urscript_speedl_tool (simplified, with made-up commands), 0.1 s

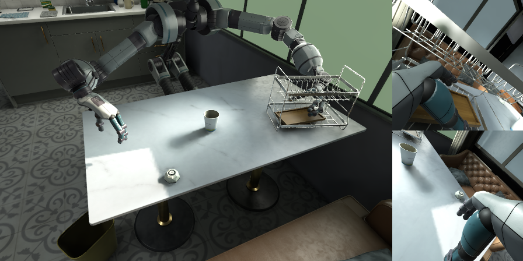R -329 566 701, -1 100 -1, 87 0 -50, 98, tips 21 -1 153, 30 117 155, 6 117 155. L 537 606 981, -88 32 -34, -33 8 94, 119, tips 21 13 152, 30 -127 154, 6 -131 155. Camera 1436, 1 62 78, 100 -1 0

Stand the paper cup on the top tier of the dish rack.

right: speedl(in_tool([0.176, 0.141, -0.030, -0.07, 0.00, -0.07]), a=5)
right: rq_move(45)
right: set_thumb([0.000, 0.000, 0.000])
right: set_index([0.000, 0.000, 0.000])
right: set_middle([0.000, 0.000, 0.000])
left: speedl(in_tool([0.002, 0.123, -0.041, -0.07, -0.16, 0.02]), a=5)
left: rq_move(0)
left: set_thumb([0.000, 0.000, 0.000])
left: set_index([0.000, 0.000, 0.000])
left: set_middle([0.000, 0.000, 0.000])
